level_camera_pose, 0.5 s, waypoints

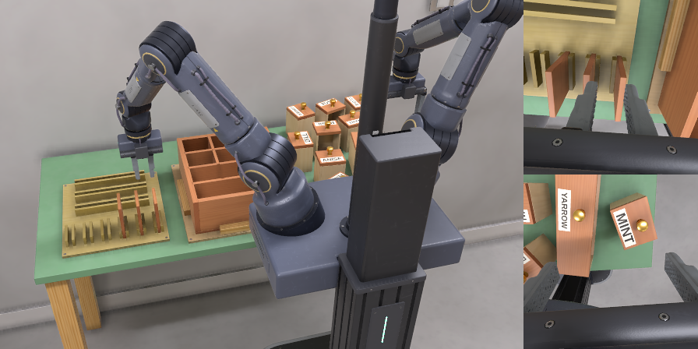R 390 902 1510, 0 100 0, 96 0 27, 110. L -318 989 1349, 1 100 0, 97 -1 24, 28. Base. Camera 1147, 0 59 81, 100 0 0
R598726628500600500596500527110 L421747587501600500597499524028 B500500500

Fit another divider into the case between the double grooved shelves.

R598726627 L404751574500600500597500524028
